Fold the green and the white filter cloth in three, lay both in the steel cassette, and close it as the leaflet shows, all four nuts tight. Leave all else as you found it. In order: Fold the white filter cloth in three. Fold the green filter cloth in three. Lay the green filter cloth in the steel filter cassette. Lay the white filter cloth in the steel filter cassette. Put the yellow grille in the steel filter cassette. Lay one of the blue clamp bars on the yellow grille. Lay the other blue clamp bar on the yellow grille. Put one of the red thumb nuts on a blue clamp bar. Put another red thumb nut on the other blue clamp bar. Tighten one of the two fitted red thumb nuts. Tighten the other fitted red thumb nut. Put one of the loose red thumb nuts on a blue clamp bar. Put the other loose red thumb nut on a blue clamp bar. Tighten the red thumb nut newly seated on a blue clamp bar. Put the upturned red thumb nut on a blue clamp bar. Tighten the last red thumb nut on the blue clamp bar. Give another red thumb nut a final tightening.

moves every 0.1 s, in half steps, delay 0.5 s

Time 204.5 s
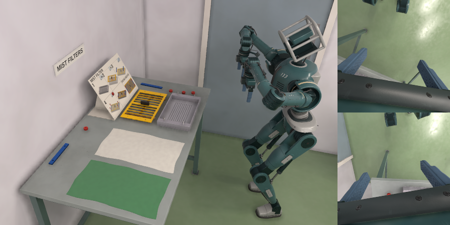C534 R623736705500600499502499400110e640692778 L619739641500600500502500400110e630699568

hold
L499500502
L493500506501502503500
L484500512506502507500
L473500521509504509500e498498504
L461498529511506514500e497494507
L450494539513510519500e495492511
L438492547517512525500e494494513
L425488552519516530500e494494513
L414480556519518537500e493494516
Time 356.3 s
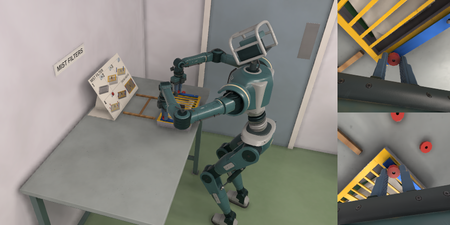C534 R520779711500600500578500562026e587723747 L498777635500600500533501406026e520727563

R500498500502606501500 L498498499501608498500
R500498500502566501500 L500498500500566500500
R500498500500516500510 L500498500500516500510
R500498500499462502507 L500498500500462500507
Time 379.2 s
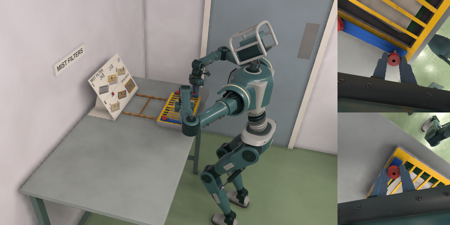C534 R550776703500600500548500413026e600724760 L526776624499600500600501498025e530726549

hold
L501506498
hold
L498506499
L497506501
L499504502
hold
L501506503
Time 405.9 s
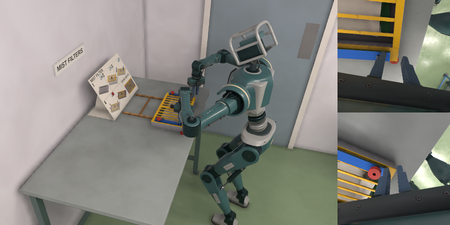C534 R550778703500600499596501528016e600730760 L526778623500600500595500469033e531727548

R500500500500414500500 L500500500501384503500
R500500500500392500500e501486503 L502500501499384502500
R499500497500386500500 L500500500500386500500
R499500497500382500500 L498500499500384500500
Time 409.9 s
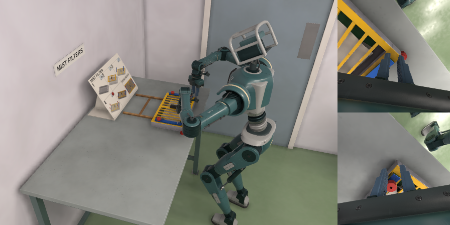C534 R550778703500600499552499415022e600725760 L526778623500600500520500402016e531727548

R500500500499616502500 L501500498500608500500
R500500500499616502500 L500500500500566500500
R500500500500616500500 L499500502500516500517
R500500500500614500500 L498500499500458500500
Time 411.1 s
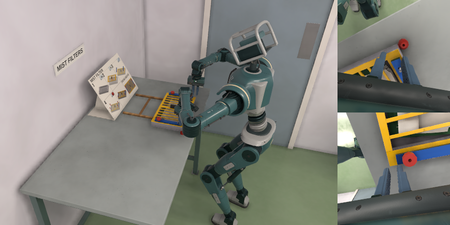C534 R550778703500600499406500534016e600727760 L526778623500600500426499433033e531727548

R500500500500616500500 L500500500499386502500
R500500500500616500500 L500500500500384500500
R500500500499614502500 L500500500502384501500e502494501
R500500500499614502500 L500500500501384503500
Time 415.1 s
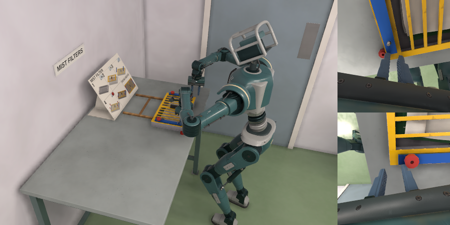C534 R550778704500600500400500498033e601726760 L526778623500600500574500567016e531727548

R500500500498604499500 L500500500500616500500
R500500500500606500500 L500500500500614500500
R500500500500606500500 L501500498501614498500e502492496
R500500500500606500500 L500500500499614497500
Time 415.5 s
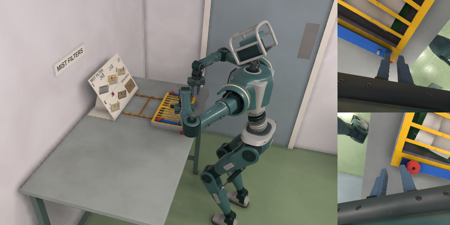C534 R550778703499600499401499483023e600726760 L526778623499600500599501490016e531727548

R500500500500608500500 L498500499501614498500
R500500500500606500500 L500500500501616498500
R500500500500606500500 L500500500500616500500
R500500500500606500500 L500500500500614500500
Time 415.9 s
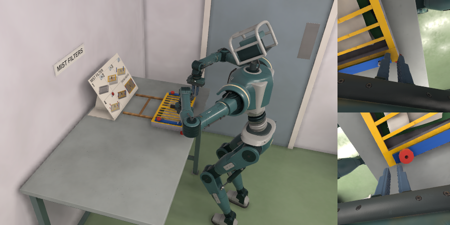C534 R550778703500600499416500554016e601727760 L526778623499600500559500420016e531728548

R500500500500606500500 L500500500501614498500
R500500500500606500500e500498500 L500500500499614497500
R500500500500608500500 L500500500500608500500
R500500500500606500500 L500500500500568500500
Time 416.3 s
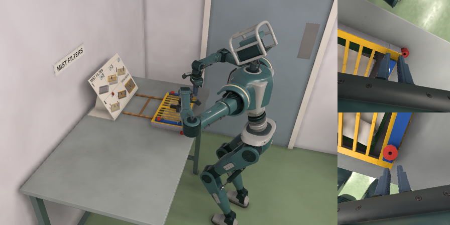C534 R550778703500600499477501597016e600728760 L526778623500600500480500402016e531727548

R500500500500600500500 L500500500500526500500
R500500500500564500500
R500500500500524500500 L500500500500500500500
hold
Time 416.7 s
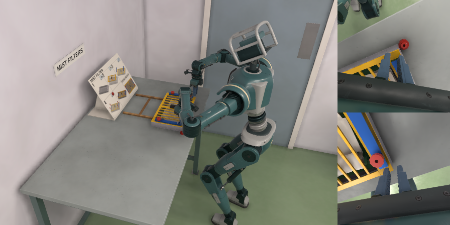C534 R550778703500600499552501586016e600729760 L526778623500600500414500449016e531727548

hold
R500500500500540500500 L500500500500458500517
R500500500500582500500 L500500500500418500500
R500500500500602500500 L500500500499398502500
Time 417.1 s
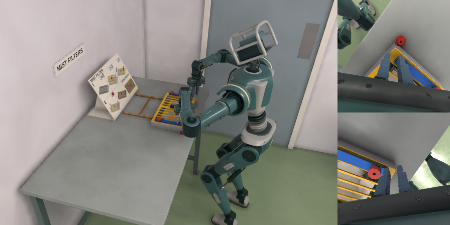C534 R550778703500600499593500536016e600729760 L526778623500600500403500477016e531727548

R500500500499596502500 L500500500499398502500
R500500500500562500500 L500500500499398502500e499494497
R500502500500524500500 L500500500500398500500
L500500500500396500500
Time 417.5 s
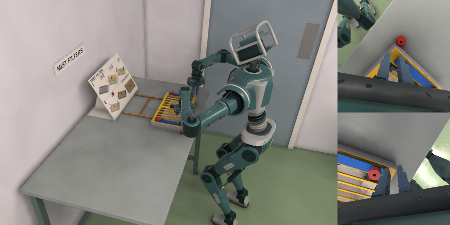C534 R550778703500600499597500525016e600729760 L526778623500600500406500467017e531727548

R500500500 L500500500499398502500
L500500500499398502500
L500500500499398502500
L500500500502396501500
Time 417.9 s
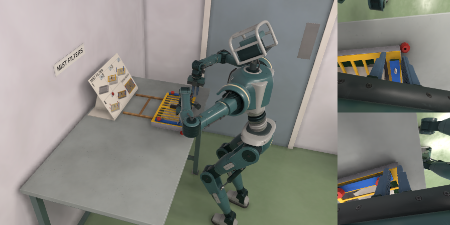C534 R550778703500600499593500463016e601731760 L526778623500600499452499412033e531727548

L500500500501396503500
L500500500499398502500
L500500500500398500500
L500500500500396500500e500496500
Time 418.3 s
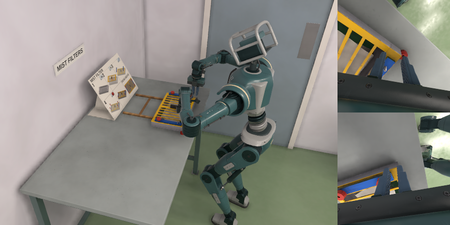C534 R550778703500600499592500462016e601731760 L526778623500600499525499403033e531727548

L500500500499404502500
L500500500499442502500
L500500500500486500483
L500500500501538498500
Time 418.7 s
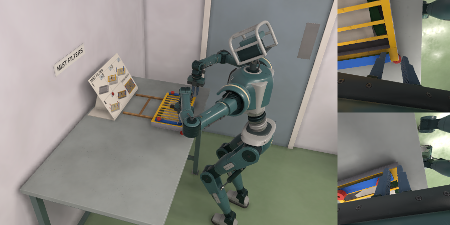C534 R550778703500600499592500462016e601731760 L526778623499600500584500445033e531728548

L500500500501576498500
L500500500500594500500
L500500500500600500500
L500500500501602498500
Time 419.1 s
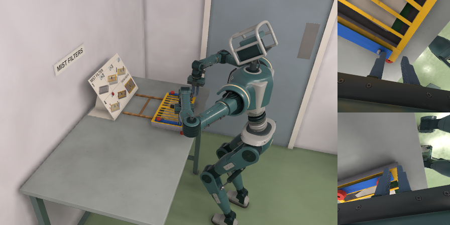C534 R550778703500600499592500462016e601731760 L526778623500600499600500505033e531727548

L500500500501594498500e501496498
L500500500500560500500
L500500500500524500500
hold
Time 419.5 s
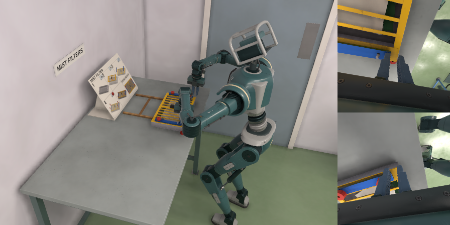C534 R550778703500600499592500462016e601731760 L526778623500600500593500462016e531727548

hold
R500500500500460500517 L500500500500540500500
R500500500500418500500 L500500500500582500500
R500500500500400500500 L500500500501602498500
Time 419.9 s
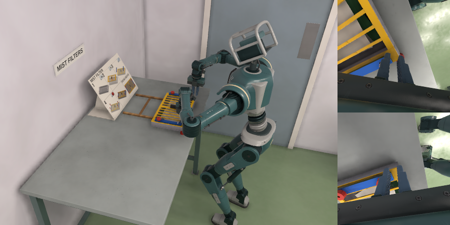C534 R550778703500600499592500462016e601731760 L526778623500600500553500415016e531727548

R500500500500400500500 L500500500501596498500
R498500499502398501500 L500500500500562500500
R498500499502398501500 L500500500500524500500
R499500497500398500500
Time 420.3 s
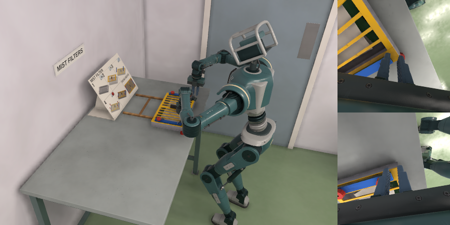C534 R550778703500600499596500471022e601731760 L526778623500600500542500409016e531727548

R500500496500398500500 L500500500500500500500
R500500500500398500500
R500498500500398500500e501486503 L500500500
R500500500500398500500 Le500494500
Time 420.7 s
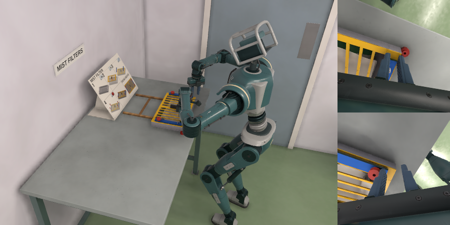C534 R550778704500600499591501542033e601730760 L526778623500600500481500402016e531727548

R500500500500398500500
R500500500500398500500
R500500500500400500500
R500500500502400501500
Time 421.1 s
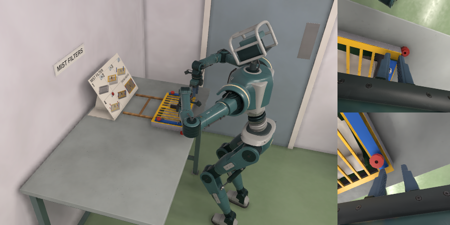C534 R550778703499600499539501592033e600729760 L526778623500600500479500402016e531728548

R500500500502406501500
R500500500500440500500
R500500500500486500483
R500500500500538500500
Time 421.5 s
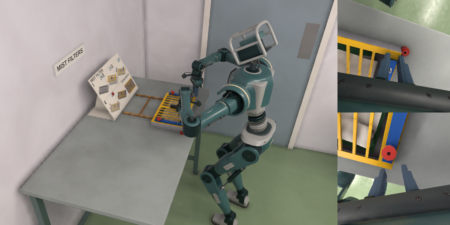C534 R550778703500600499467501594033e601727760 L526778623500600500479500402016e531727548

R500500500500576500500
R500500500498596499500
R500500500498600499500
R500500500500600500500
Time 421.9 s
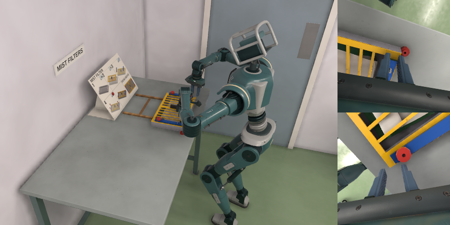C534 R550778703499600499418500558033e601727760 L526778623500600500479500402016e531727548

R500500500500594500500
R500500500500562500500
hold
hold
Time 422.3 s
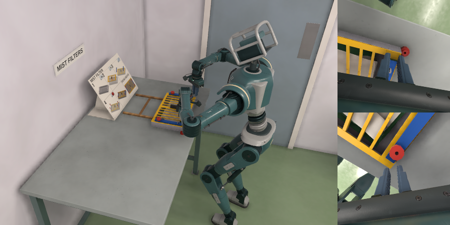C534 R550778703499600499451501587016e601727760 L526778623500600500479500402016e531727548

hold
R500500500500542500500 L500500500500542500500
R500500500500584500500 L500500500501584498500
R500500500500600500500 L500500500501602498500
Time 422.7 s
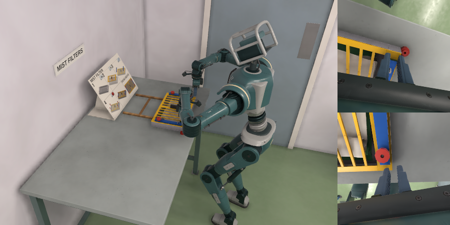C534 R550778703500600499511501599016e601728760 L526778623500600500479500402016e531727548

R500500500500596500500 L500500500500596500500
R500500500500562500500 L500500500500562500500
R500500500500524500500
hold
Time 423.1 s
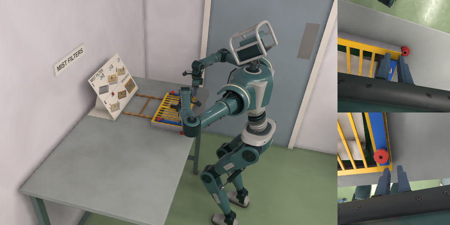C534 R550778703500600499523501597016e600728760 L526778623500600500469500405016e531727548

hold
R500500500500540500500 L500500500499458502517
R500500500500582500500 L500500500499418502500
R500500500499602502500 L500500500500398500500
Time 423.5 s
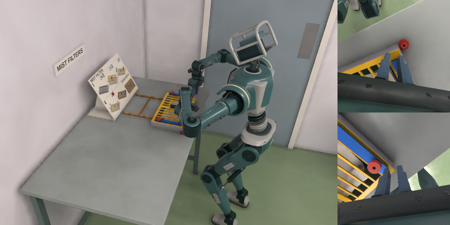C534 R550778703500600499576501565016e600729760 L526778623500600500419500441016e531727548

R500500500499598502500 L500500500500398500500
R500500500500562500500 L500500500499398502500e499494497
R500500500500524500500e498492499 L500500500499396502500
L500500500500396500500
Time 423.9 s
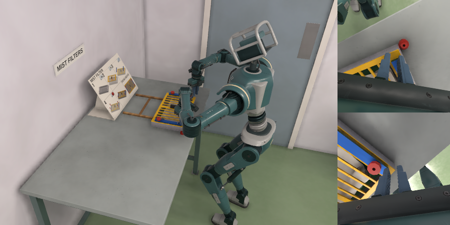C534 R550778703500600499583501556016e600729760 L526778623500600500425500434016e531727548

L500500500500398500500
L500500500499398502500
L500500500499398502500
L500500500499398502500
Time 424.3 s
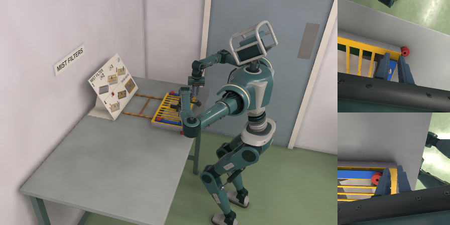C534 R550778703499600499600501496016e600730760 L526778623500600500488500401023e531727548

L500500500501396503500
L500500500501398503500
L500500500500406500500
L500500500500442500500
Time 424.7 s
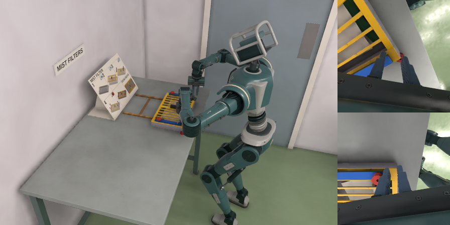C534 R550778703499600499600501495016e601729760 L526778623500600499559500419033e531727548

L500500500500486500483
L500500500500538500500
L500500500501576498500e499492502
L500500500501594498500
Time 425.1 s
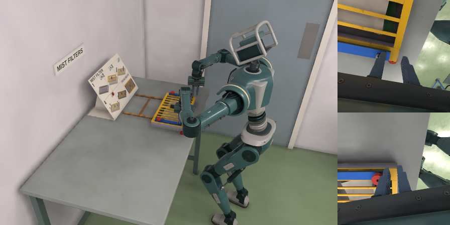C534 R550778703499600499600501495016e601729760 L526778623499600500598501480033e531727548

L500498500500598500500
L500500500500602500500
L500500500501596498500
L500500500501560498500
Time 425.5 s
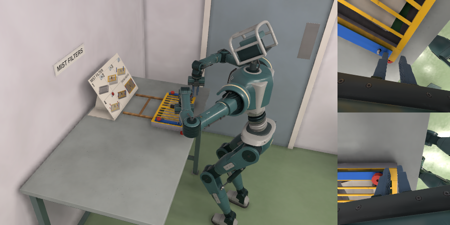C534 R550778703499600499600501495016e601729760 L526778623500600500600500495020e531728548

L500500500500522500500
hold
hold
R500500500500458500517 L500500500500542500500
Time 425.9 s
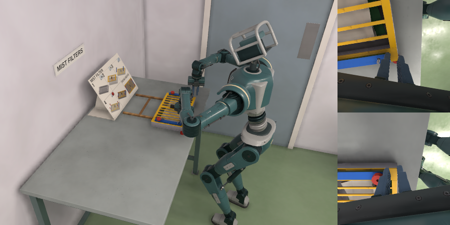C534 R550778703499600499600501495016e601729760 L526778623499600500573500431016e531727548

R500500500501418498500 L500500500501584498500
R500500500501398498500 L500500500501602498500
R500500500500398500500 L500500500500596500500
R501500498500398500500 L500500500500562500500
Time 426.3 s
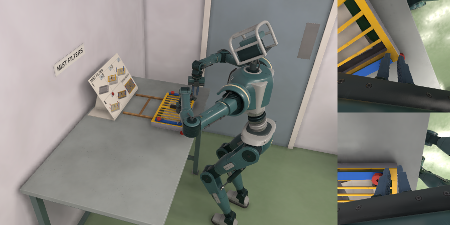C534 R550778703499600499600501495016e601729760 L526778623500600500552500415016e531727548

R499500497500396500500
R498500499500396500500
R500500500500398500500
R500500500500398500500 L500500500
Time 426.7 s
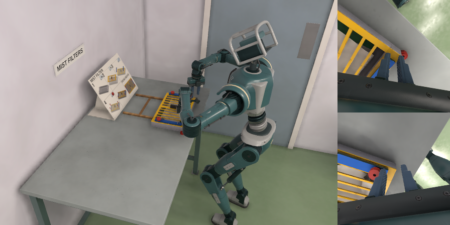C534 R550778703500600500591500541033e600729760 L526778623500600500507500400016e531727548

R500500500500396500500
R500500500500396500500
R500500500500398500500
R500500500500398500500
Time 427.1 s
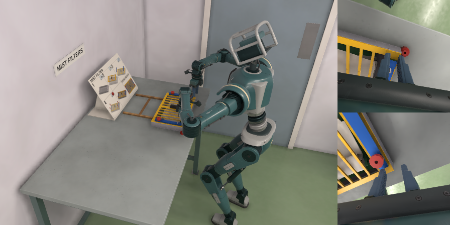C534 R550778703500600499540501592033e600728760 L526778623500600500480500402016e531727548

R500500500500406500500
R500500500500440500500
R500500500500486500483
R500500500500538500500
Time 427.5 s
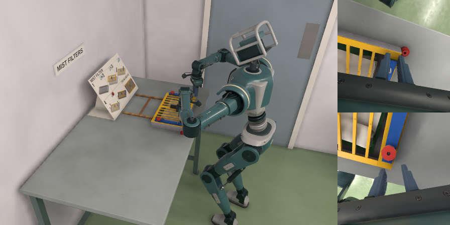C534 R550778703500600499467501594033e601728760 L526778623500600500480500402016e531727548

R500500500500576500500
R500500500500594500500
R500500500500600500500e500498500
R500500500500602500500
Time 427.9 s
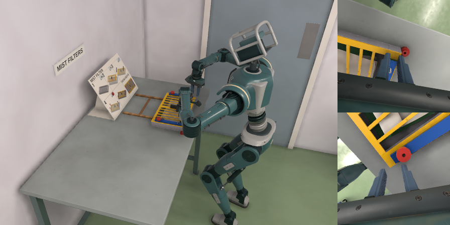C534 R550778703500600499418500557033e601728760 L526778623500600500480500402016e531727548

R500500500500594500500
R500500500500560500500
hold
R500500500500504500500
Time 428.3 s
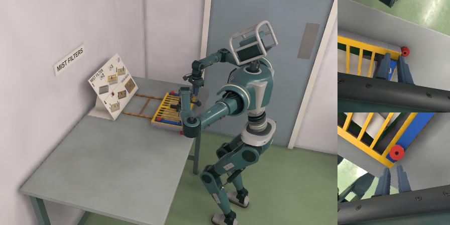C534 R550778703500600499450501587016e601728760 L526778623500600500480500402016e531727548

hold
R500500500500506500500 L500500500500508500500
R500500500500540500500 L500500500500542500500
R500500500500580500500 L500500500500580500500
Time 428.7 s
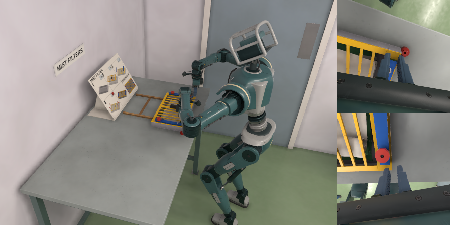C534 R550778703500600499510501599016e600728760 L526778623500600500480500402016e531727548

R500500500500600500500 L500500500500600500500
R500500500500596500500 L500500500500596500500
R500500500500560500500 L500500500500560500500
R500500500500524500500 L500500500498524499500
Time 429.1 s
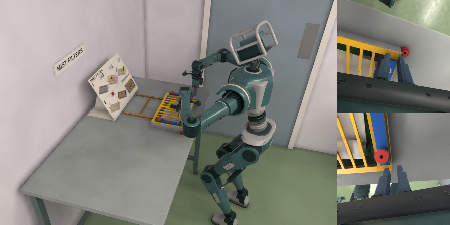C534 R550778703500600499514501599016e600728760 L526778623500600500478500402016e531727548

hold
hold
R500500500500540500500 L500500500501544498500e500494500
R500500500500582500500 L500500500501580498500
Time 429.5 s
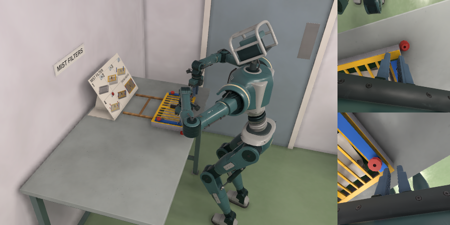C534 R550778703500600499569501572016e600729760 L526778623499600500425500434016e531728548

R500500500499602502500 L500500500502562501500
R500500500499596502500e500498500 L500500500500516500517
R500500500500562500500 L500500500500462500500
L500500500500424500500
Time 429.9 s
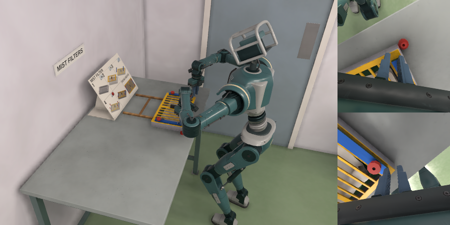C534 R550778703500600499577501564016e600729760 L526778623500600499418499442016e531728548

R500500500500504500500 L500500500499404502500
L500500500499400502500e499494497
L500500500499398502500
L500500500500396500500
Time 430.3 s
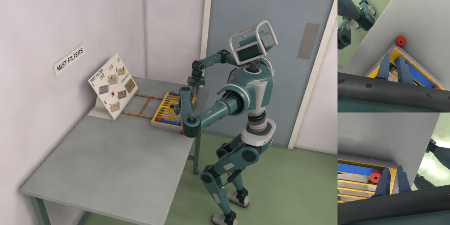C534 R550778703499600499600501506016e601730760 L526778623500600500403500476020e531727548

L500500500500396500500
L500500500499398502500
L500500500499398502500
L500500500501398503500
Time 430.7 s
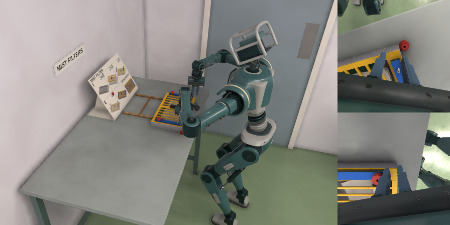C534 R550778703499600499600501495016e600730760 L526778623500600500435499424033e531727548

L500500500501398503500
L500500500500398500500
L500500500500398500500e500494500
L500500500500404500500
